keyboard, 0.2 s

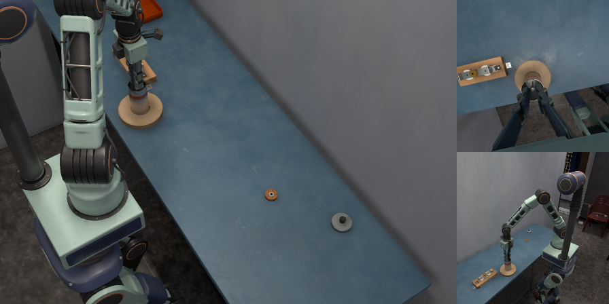R -238 1337 1210, 0 100 0, 56 0 -83, 17. Base. Camera 1492, 2 82 58, 100 -3 0

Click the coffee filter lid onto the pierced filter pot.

> d12 r18 s7
